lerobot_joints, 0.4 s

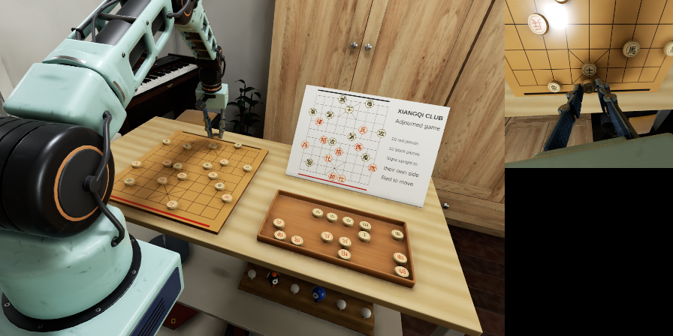R joints -9 61 3 63 -3 42 -1, 723 136 843, 23 5 -97, -24 97 -1, 28. Torso joints 363. Base. Camera -115 -260 1306, 80 23 -55, 32 -95 6
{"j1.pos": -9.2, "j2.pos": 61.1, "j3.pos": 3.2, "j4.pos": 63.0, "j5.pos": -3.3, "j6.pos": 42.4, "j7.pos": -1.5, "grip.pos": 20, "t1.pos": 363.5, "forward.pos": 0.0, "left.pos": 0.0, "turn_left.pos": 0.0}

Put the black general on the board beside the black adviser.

{"j1.pos": -13.0, "j2.pos": 69.0, "j3.pos": 2.6, "j4.pos": 51.5, "j5.pos": -3.5, "j6.pos": 45.4, "j7.pos": 1.4, "grip.pos": 0, "t1.pos": 363.5, "forward.pos": -0.1, "left.pos": -0.2, "turn_left.pos": 0.0}
